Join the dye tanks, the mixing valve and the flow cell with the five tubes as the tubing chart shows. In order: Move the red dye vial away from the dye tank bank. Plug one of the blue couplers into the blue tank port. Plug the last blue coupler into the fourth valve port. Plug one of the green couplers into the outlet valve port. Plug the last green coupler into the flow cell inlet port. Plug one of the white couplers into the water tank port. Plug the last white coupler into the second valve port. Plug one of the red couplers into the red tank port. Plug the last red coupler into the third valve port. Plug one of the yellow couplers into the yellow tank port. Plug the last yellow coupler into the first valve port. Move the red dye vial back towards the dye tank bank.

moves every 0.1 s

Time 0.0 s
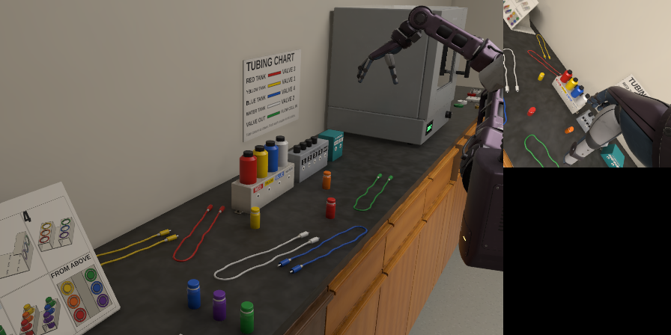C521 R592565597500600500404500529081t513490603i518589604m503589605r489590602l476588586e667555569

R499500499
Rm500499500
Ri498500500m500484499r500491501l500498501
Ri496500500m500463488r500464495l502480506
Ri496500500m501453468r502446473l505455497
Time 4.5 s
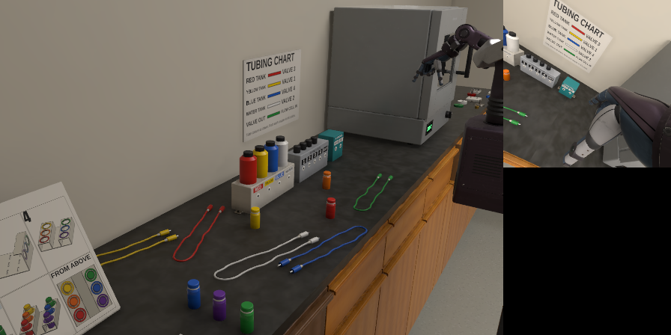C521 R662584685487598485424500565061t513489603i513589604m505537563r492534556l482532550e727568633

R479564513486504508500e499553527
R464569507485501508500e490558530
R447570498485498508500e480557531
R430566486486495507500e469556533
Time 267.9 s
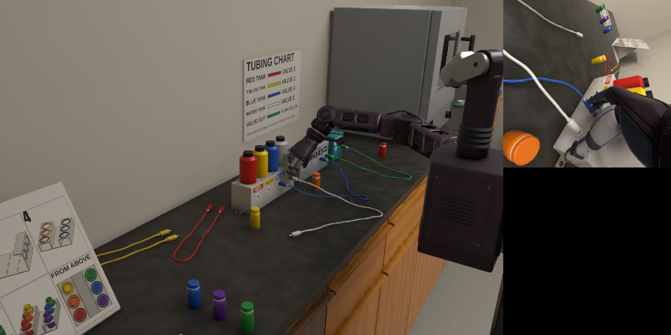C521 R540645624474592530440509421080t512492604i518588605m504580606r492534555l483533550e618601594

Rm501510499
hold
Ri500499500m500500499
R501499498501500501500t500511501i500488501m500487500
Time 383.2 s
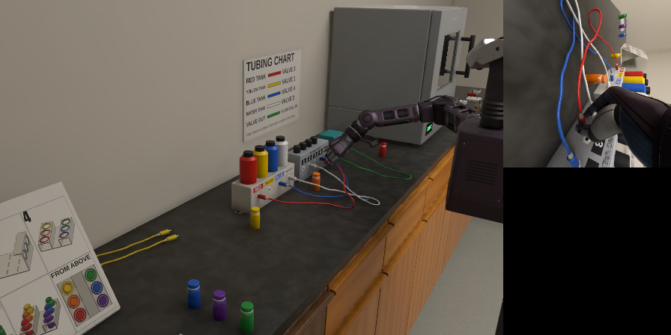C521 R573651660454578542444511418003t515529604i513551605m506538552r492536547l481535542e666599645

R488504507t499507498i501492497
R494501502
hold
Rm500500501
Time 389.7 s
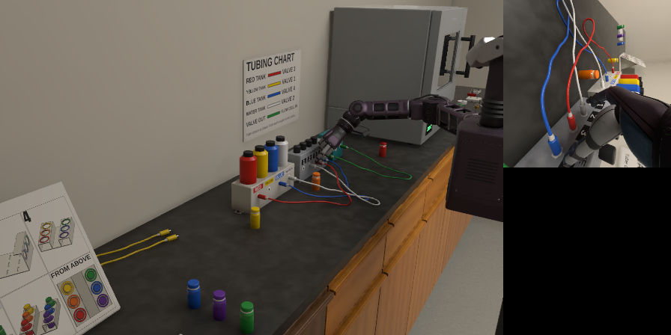C521 R567645664451579537454512412081t512489603i520587605m505590605r492534555l482533550e658598645

Rt500512502i500488501m500488500
R500500498500501500500t500511501i500489500
R500501498500502500500t500513500m500489500
R500501498t500510500i500493499m500488500
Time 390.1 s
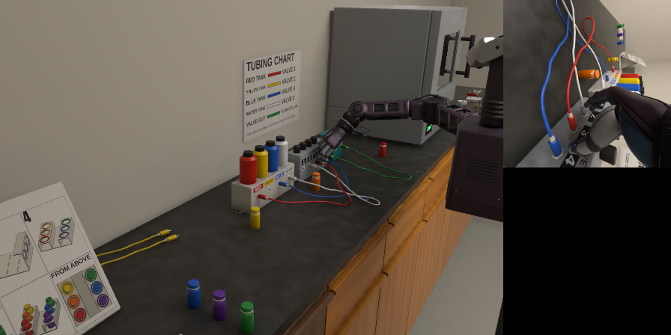C521 R567646664451579537453512413061t513503605i520575605m505577605r492534555l482533550e658599645

R499501499501502500500t500511500i500489500m500488500
R499501499501503500500t500514500i500488500m500488500
R499502498500503500500t500512500i500488500m500488500
R500502498500503500500t500510500i500495500m500495500
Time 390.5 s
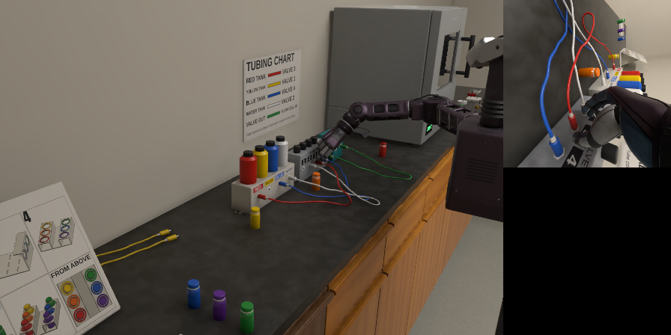C521 R567647664453579539450512414032t512517605i520561605m505562606r492534555l482533550e658598645

R500502498500503500500t500503500i500495500m500494500
R499501498500503500500i500499500m500499500
R499501498500503500500t500504499i500496499m500496499
R499501498500503500500t500500499i500499500m500499500
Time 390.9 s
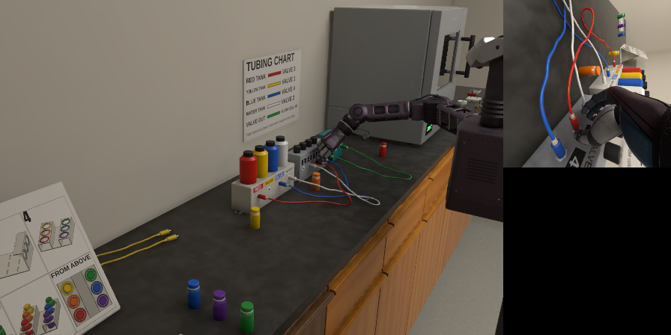C521 R566647664455579541446512416025t513521604i520558605m505558605r492534555l482533550e658598645

R500501498500503500500t501507499i500496500m500496499r500500499
R500501498t501512497i499494499m500494498r500500497l501500498
R500501498500502500500t500498501i501500500m500499500r499500500l501500500
R499501499t499496501i500502500m500502501r500500501
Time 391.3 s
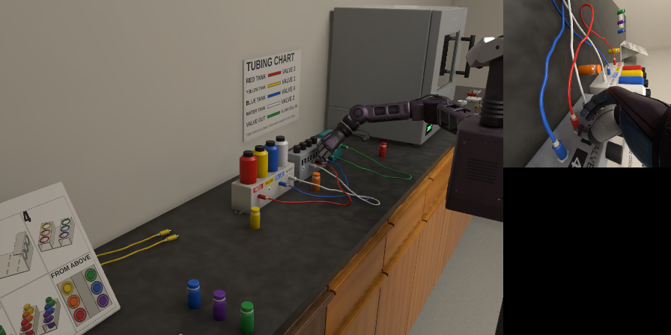C521 R566648664456579542444512418013t513528603i519554605m505554604r492534554l482533549e658598645

R499503499l500500501
R499506499
R499507499t500499500i500501500m500501500
R498507500
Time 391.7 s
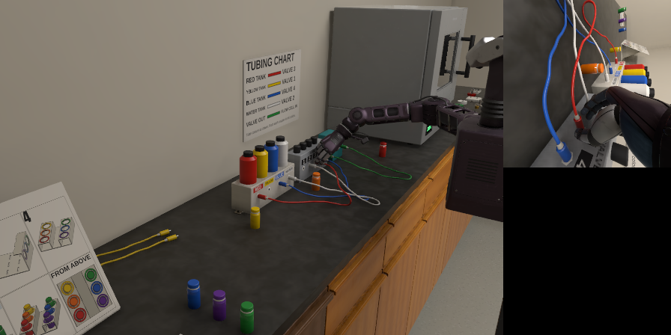C521 R566651664456579542444512418023t512522604i520557605m505557605r492534555l482533550e658599645

R498506500
R499505499
R500503499
R500501499
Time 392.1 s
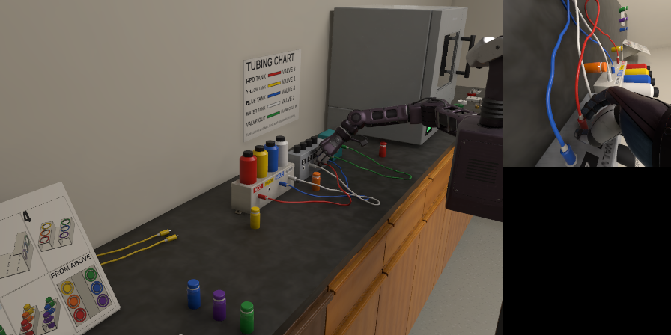C521 R565653665456579542444512418024t512521604i520558605m505558605r492534555l482533550e657601644

hold
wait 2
Rt500505500i500496500m500495500
hold
Ri500496500m500495500
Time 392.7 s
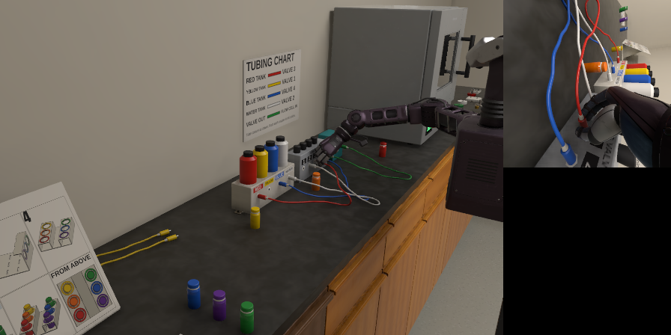C521 R565653665456579542444512418018t512524604i520555605m505554605r492534555l482533550e657601644

Rt500504500i500496500m500495500
Rt500504500i500496500m500495500
Rt500504500i500496500m500495500
Rt500499500i500495500m500499500
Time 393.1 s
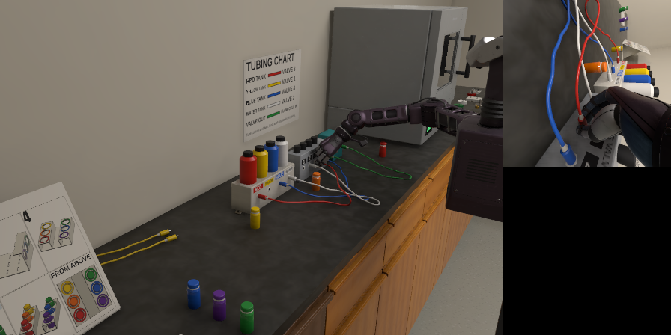C521 R565653665456579542444512418010t512527605i520551605m506550606r492534555l482533550e657601644

Rt500502499i500499500m500498499
Rt501509498i499497499m500495498r500500499l500500499
Rt502516495i499495498m499492497r500500497l500500498
Rt502519493i499492497m499491496l501500498
